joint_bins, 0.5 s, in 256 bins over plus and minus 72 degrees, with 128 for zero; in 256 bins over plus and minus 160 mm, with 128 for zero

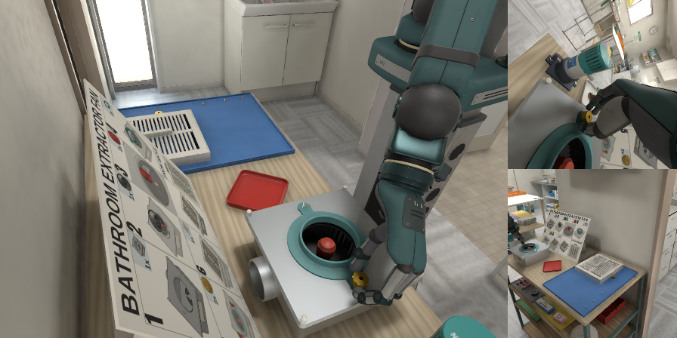R joints -39 45 97 -4 -34, 571 401 102, 35 -15 -92, 42 91 1, 26, tips 15 26 124, 22 67 125, 5 68 125. Torso joints 713. Base. Camera 837 544 496, -38 -67 -64, -89 45 5

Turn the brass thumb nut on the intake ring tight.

126 127 139 105 90 71 128 128 128 128 128 128 128 128 128 128 128 128 128
